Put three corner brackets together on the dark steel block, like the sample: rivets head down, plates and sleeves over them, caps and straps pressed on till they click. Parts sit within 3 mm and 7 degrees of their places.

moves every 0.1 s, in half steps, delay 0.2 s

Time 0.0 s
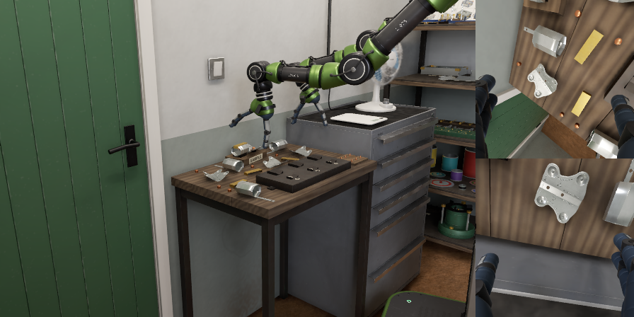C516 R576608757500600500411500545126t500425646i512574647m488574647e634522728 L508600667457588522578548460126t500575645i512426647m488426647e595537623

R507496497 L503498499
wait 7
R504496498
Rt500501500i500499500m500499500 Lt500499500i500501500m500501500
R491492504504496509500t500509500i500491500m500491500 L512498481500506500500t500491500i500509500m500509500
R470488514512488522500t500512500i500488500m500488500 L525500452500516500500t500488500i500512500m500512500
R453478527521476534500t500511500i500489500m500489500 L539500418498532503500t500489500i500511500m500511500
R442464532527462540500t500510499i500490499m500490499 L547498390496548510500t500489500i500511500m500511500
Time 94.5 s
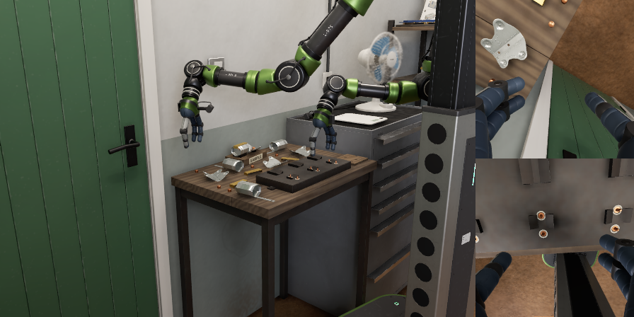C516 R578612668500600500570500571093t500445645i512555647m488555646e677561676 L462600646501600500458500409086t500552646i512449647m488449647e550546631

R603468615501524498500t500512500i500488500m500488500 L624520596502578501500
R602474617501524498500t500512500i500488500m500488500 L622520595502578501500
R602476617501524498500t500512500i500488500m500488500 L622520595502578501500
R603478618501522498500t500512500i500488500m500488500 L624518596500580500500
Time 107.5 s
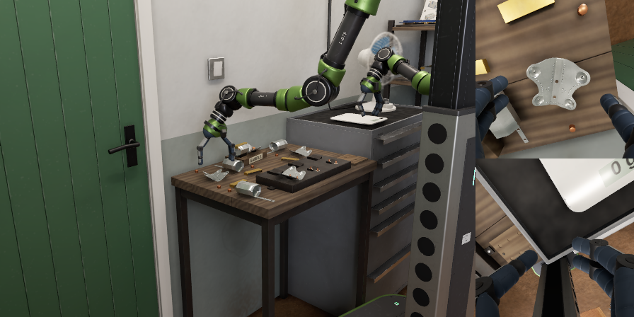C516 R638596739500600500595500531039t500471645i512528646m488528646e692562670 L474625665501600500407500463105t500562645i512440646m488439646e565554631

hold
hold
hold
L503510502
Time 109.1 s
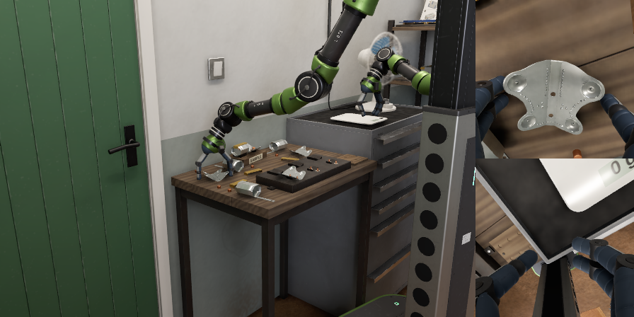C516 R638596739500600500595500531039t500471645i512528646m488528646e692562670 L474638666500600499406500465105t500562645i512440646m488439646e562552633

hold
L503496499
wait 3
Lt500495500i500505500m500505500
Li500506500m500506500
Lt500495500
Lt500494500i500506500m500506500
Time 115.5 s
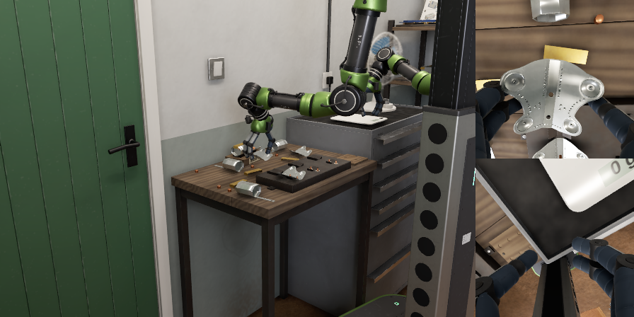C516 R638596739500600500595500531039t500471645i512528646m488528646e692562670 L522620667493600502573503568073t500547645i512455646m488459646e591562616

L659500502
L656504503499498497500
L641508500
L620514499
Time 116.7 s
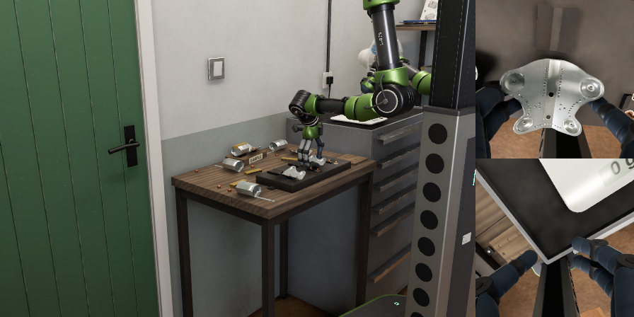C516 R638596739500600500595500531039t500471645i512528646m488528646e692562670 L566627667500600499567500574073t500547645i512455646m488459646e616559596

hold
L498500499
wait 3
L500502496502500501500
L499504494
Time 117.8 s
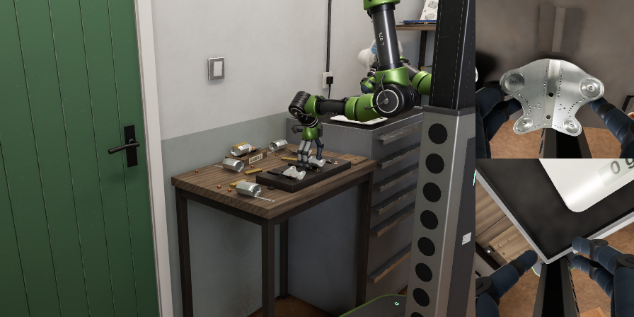C516 R638596739500600500595500531039t500471645i512528646m488528646e692562670 L566628667500600500567500574073t500547645i512455646m488459646e617559596

L501512498
L501510498
L501506498
hold
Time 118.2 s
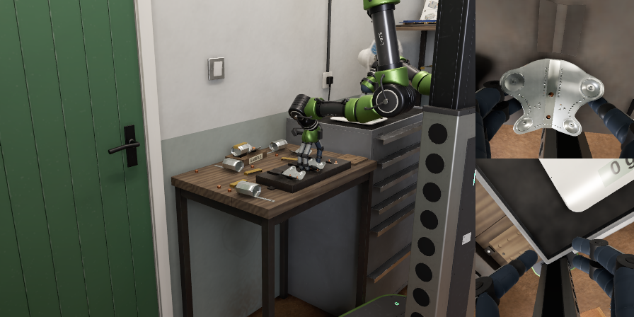C516 R638596739500600500595500531039t500471645i512528646m488528646e692562670 L566631667500600500567500574073t500547645i512455646m488459646e616559596

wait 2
Lt500498500i500502500m500501500
Lt500501500i500500501m500501500
Lt500502500i500498500m500498500
Lt500503500i500497500m500497500
Lt500503500i500496500m500495500
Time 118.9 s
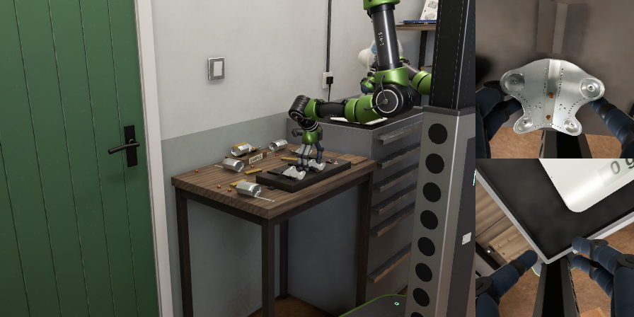C516 R638596739500600500595500531039t500471645i512528646m488528646e692562670 L566631667500600500567500574075t500548645i512454646m488458646e616559596

Lt500507500i500493500m500489500
Lt500513500i500487500m500483500
Lt500511500
hold
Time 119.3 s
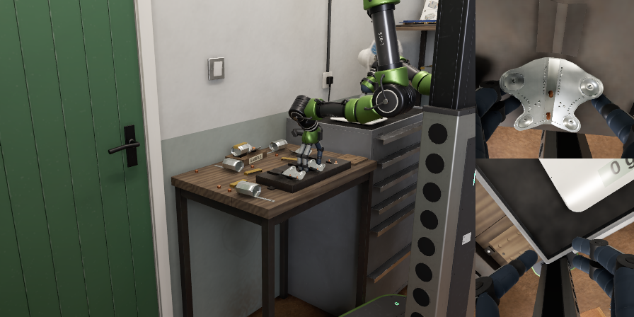C516 R638596739500600500595500531039t500471645i512528646m488528646e692562670 L566631667500600500567500574091t500555645i512446646m488448647e616559596

Lt500502500
Li500499500
hold
L499498497
L498496496
L497490493
L499482494
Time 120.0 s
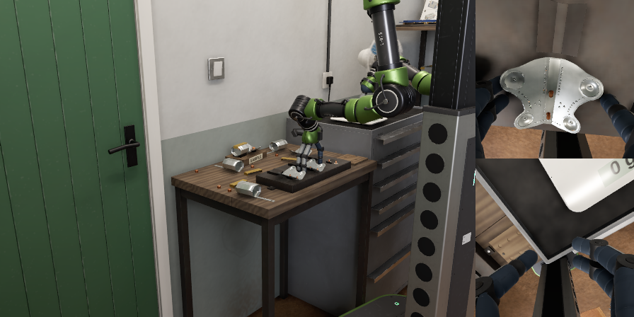C516 R638596739500600500595500531039t500471645i512528646m488528646e692562670 L566631667500600500567500574106t500562645i512439646m488440646e617559596

L500468496
L501452498
L501446517
L500454549500504500500
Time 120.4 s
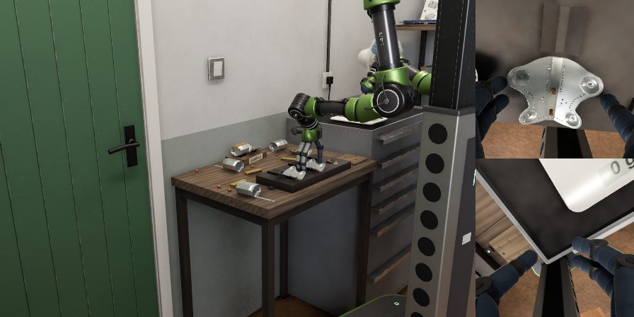C516 R638596739500600500595500531039t500471645i512528646m488528646e692562670 L565627666500600500567500574106t500562645i512439646m488440646e617559596

L500468587500508500500
L499482619500512500500
L499492638500514500500
L500496648500514500500
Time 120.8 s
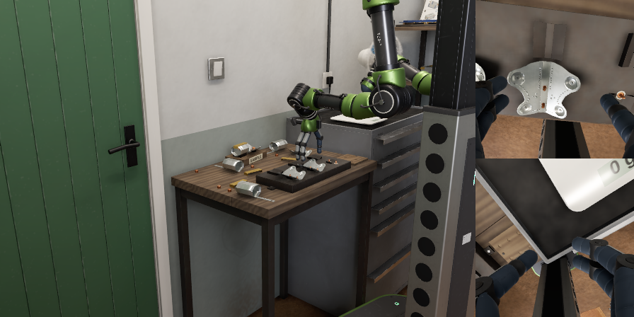C516 R638596739500600500595500531039t500471645i512528646m488528646e692562670 L565620676499600500569500572106t500562645i512439646m488440646e609561600

L501496651501514498500
L502496649503514499500
L502496649503514499500
L501498646502514501500
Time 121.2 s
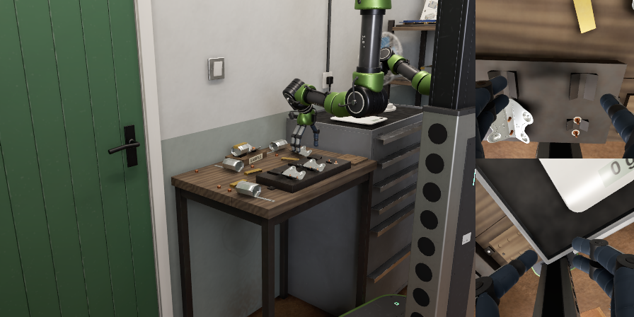C516 R638596739500600500595500531039t500471645i512528646m488528646e692562670 L565620701500600499575501566106t500562645i512439646m488440646e595562619

L501500646502512501500
L500502641502512501500
L501510628503512499500
L502520607503512499500
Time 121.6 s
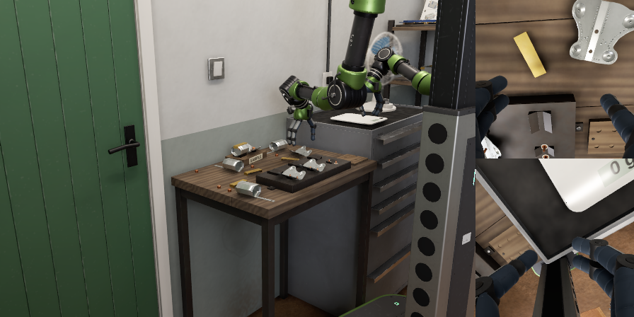C516 R638596739500600500595500531039t500471645i512528646m488528646e692562670 L565620727499600499580501560106t500562645i512439646m488440646e586557641

L500532575
L501544540502506501500
L500542514
L500528500
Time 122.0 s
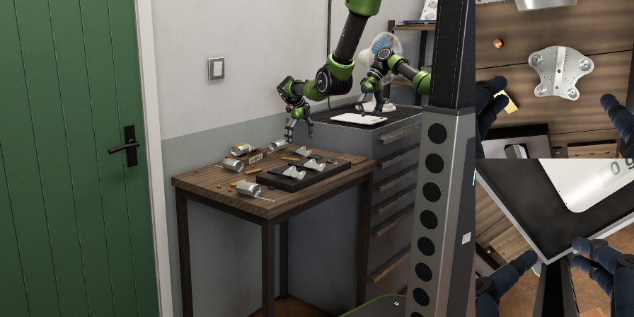C516 R638596739500600500595500531039t500471645i512528646m488528646e692562670 L564624745500600500583500555106t500562645i512439646m488440646e581549657

hold
hold
hold
hold
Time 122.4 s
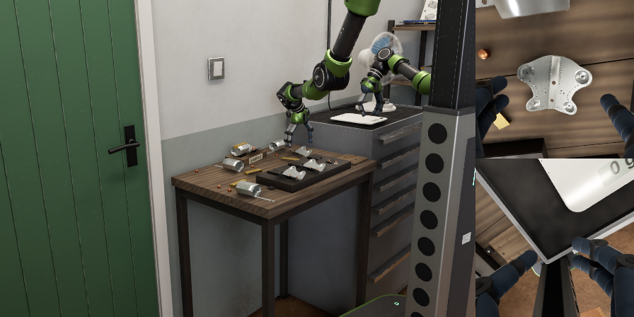C516 R638596739500600500595500531039t500471645i512528646m488528646e692562670 L564629746499600500584500554106t500562645i512439646m488440646e580548659

L501510498499500497500
L503522499
L503532499
L503534499500502500500
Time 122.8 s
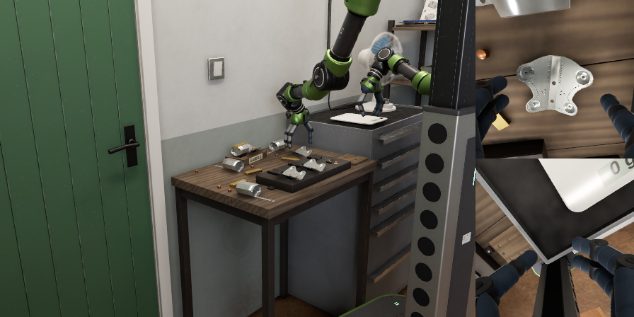C516 R638596739500600500595500531039t500471645i512528646m488528646e692562670 L564631746500600500584500554106t500562645i512439646m488440646e580547660

L502530497
L501524498
L500520496
L499512497
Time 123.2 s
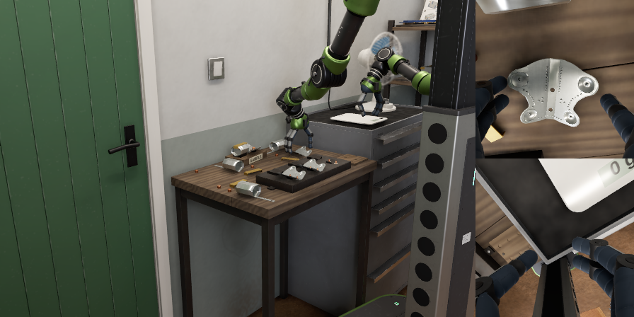C516 R638596739500600500595500531039t500471645i512528646m488528646e692562670 L565636746500600500585500553106t500562645i512439646m488440646e579545663

L501506498
hold
hold
hold
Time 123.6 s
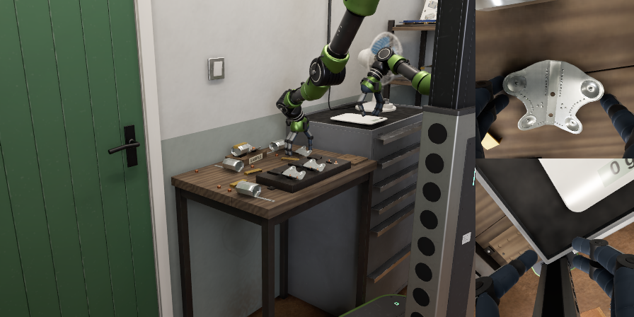C516 R638596739500600500595500531039t500471645i512528646m488528646e692562670 L565638746500600500585500553106t500562645i512439646m488440646e578544664

hold
hold
L500498496
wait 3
Lt500495500i500505500m500505500
Li500506500m500506500
Lt500495500i500506500
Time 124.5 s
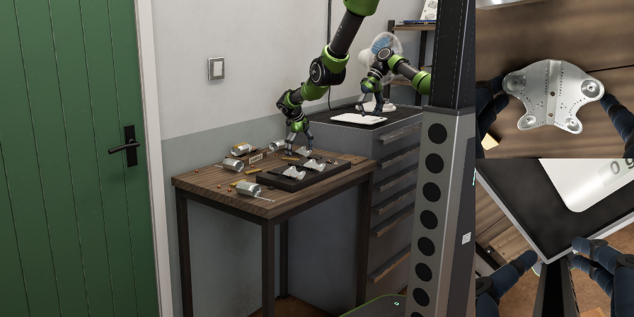C516 R638596739500600500595500531039t500471645i512528646m488528646e692562670 L565638746500600500585500553104t500561645i512440646m488440646e578544664

Lt500494500i500506500m500506500
Lt500494500i500506500m500506500
Lt500494500i500506500m500506500
Lt500494500i500506500m500506500
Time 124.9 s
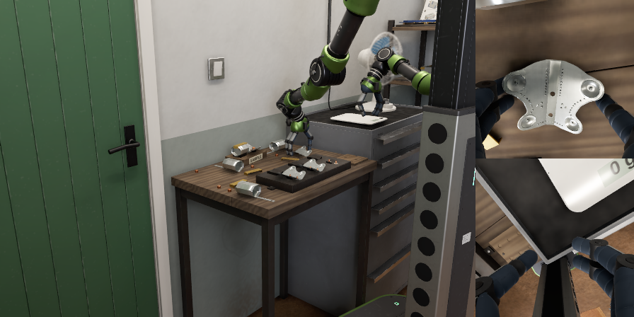C516 R638596739500600500595500531039t500471645i512528646m488528646e692562670 L565638746500600500585500553089t500554645i512447646m488448646e578544664

Lt500494500i500506500m500506500
Lt500494500i500506500m500506500
Lt500500501i500501500m500506500
Lt500502500m500505500
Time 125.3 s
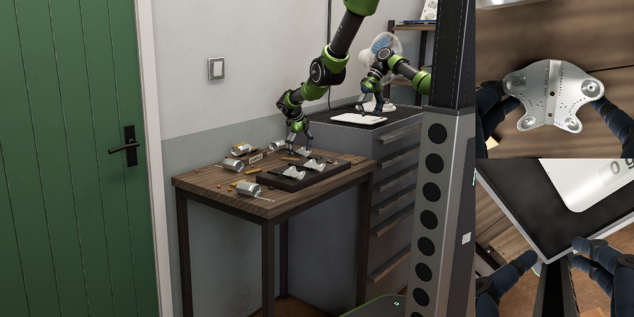C516 R638596739500600500595500531039t500471645i512528646m488528646e692562670 L565638746500600500585500553077t500548645i512453646m488454646e578544664

Lt500497500i500502500m500501500
Lt500492499i500505500m500501500
hold
Lt500494500m500502500
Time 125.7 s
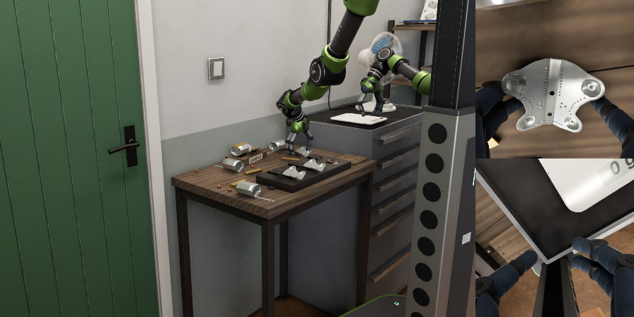C516 R638596739500600500595500531039t500471645i512528646m488528646e692562670 L565638746500600500585500553076t500548645i512454646m488457646e578544664

Li500505500m500503500
hold
hold
L501494498
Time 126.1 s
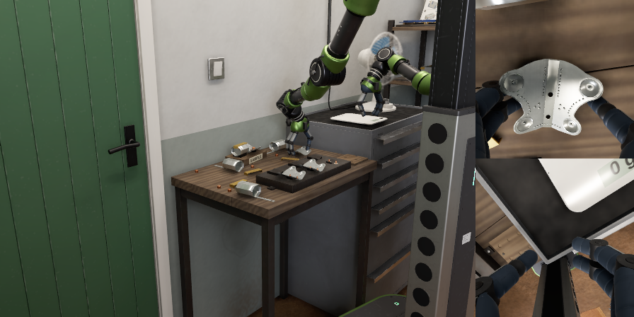C516 R638596739500600500595500531039t500471645i512528646m488528646e692562670 L565638746500600500585500553073t500546645i512454646m488457646e578544664

L501490498
L499484497
L500476496
L500460496500498500500
L503444492500496500500
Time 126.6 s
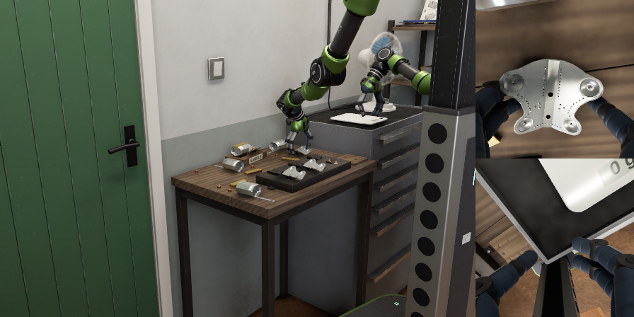C516 R638596739500600500595500531039t500471645i512528646m488528646e692562670 L565637746500600500585500553073t500546645i512454646m488457646e579545663

L513434468500492500500
L526436436500488500500
L541452396500486500500
L553468368500484500500
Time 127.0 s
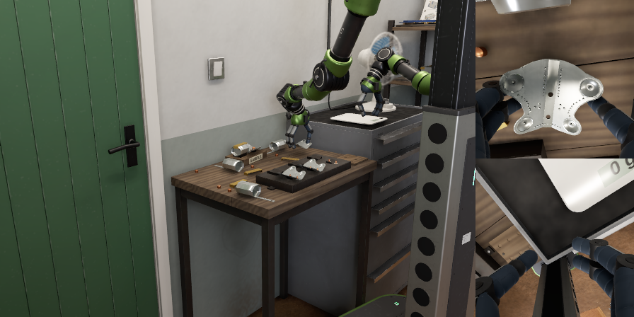C516 R638596739500600500595500531039t500471645i512528646m488528646e692562670 L566628743500600500583500556073t500546645i512454646m488458646e583552653

L560484354500484500500
L560492349498482499500
L559498351498482499500
L558500357498482499500
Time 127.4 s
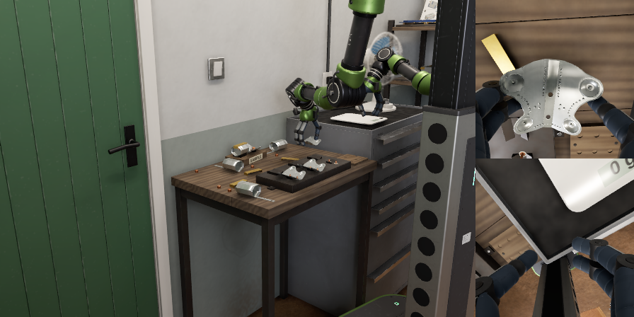C516 R638596739500600500595500531039t500471645i512528646m488528646e692562670 L574622722500600501577500563073t500546645i512454646m488458646e593561627

L554502371500486500500
L545506389500488500500
L532518418500490500500
L522528445
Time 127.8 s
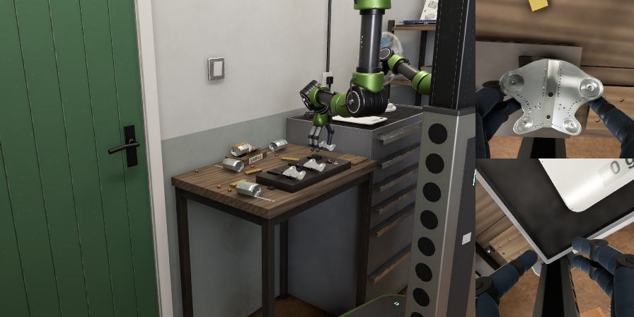C516 R638596739500600500595500531039t500471645i512528646m488528646e692562670 L584622698500600501571500571073t500546645i512454646m488458646e602562602

L512524472
L505514489
hold
hold
